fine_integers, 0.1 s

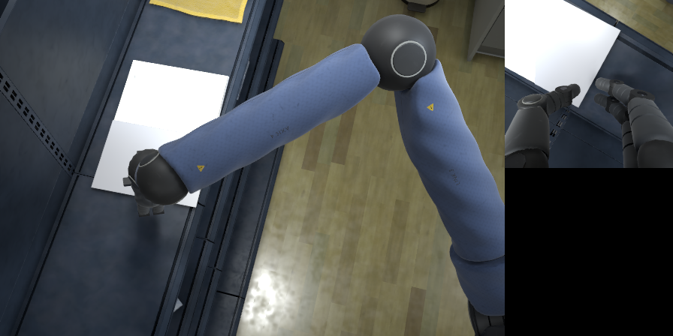R 809 -503 441, 20 -23 -95, -17 95 -26, 25, tips 0 -27 176, 15 21 177, -15 21 177. Camera 554 -48 1687, 2 -37 -93, -100 -2 -1
80857,-50328,44100,-2859,29215,-3699,2488,0,-2674,17585,1517,2064,17722,-1517,2065,17722

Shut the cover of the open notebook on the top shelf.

83761,-50535,42067,-2805,28433,-2814,929,0,-1374,17185,1517,1264,17422,-1517,1264,17422
